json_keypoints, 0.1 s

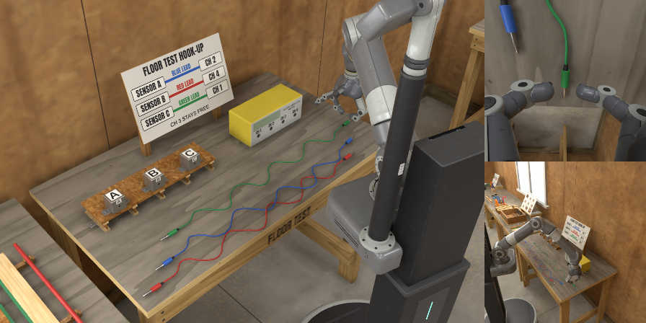R 625 -253 48, 0 0 -100, 96 28 0, 27, tips 0 -26 158, 30 124 157, 0 24 160, -30 124 157. Base. Camera -785 908 1278, 69 -35 -63, -45 -89 0
{"arm": {"points": [624.8, -252.7, 168.0, 602.2, -259.4, 48.0, 647.6, -246.1, 48.0], "thumb": [0.0, -26.5, 157.7], "index": [30.3, 124.4, 156.6], "middle": [0.0, 24.1, 160.3], "ring": [-30.3, 124.4, 156.6]}, "base": [0.0, 0.0, 0.000]}

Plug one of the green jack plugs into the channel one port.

{"arm": {"points": [626.3, -250.0, 141.9, 603.7, -256.8, 21.9, 649.0, -243.4, 21.9], "thumb": [0.0, -26.4, 157.8], "index": [30.3, 124.5, 156.5], "middle": [0.0, 24.4, 160.4], "ring": [-30.3, 124.5, 156.5]}, "base": [0.1, 0.0, 0.000]}
